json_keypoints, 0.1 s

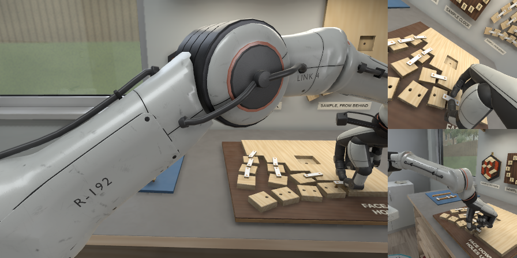R 265 -738 41, -3 4 -100, 88 -46 -5, 0, tips 24 50 155, 26 79 157, 9 63 90, -14 60 80, -31 59 72. Base. Camera -145 -185 389, 90 -28 -32, -30 -95 -1
{"arm": {"points": [269.0, -742.4, 160.6, 256.1, -733.1, 41.2, 273.8, -742.4, 40.3], "thumb": [24.5, 50.4, 154.8], "index": [26.1, 79.2, 156.9], "middle": [9.2, 63.5, 89.5], "ring": [-14.4, 60.1, 79.8], "little": [-31.0, 59.2, 72.0]}, "base": [0.0, 0.0, 0.000]}

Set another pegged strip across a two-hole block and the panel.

{"arm": {"points": [268.6, -742.4, 155.8, 255.6, -733.2, 36.4, 273.4, -742.5, 35.5], "thumb": [25.3, 57.3, 151.8], "index": [27.1, 73.8, 154.1], "middle": [9.2, 63.6, 89.6], "ring": [-14.7, 59.7, 80.4], "little": [-30.3, 58.9, 72.6]}, "base": [-0.1, 0.0, 0.000]}
